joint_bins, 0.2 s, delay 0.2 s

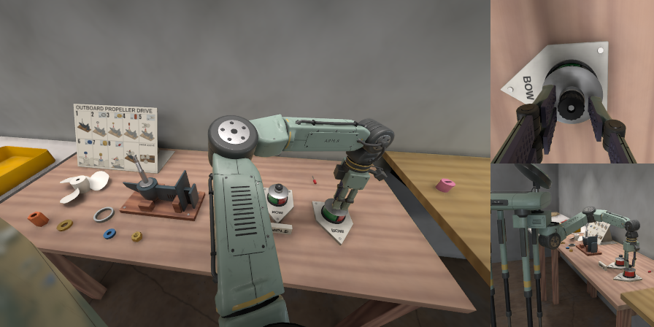R joints -47 112 94 99 -111 -84 -159, 738 -27 92, 0 0 -100, 94 33 0, 35. Torso joints 618. Base. Camera 230 44 560, 68 40 -61, 51 -86 0

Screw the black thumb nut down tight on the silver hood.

128 128 128 128 128 128 128 74 128 128 128 128
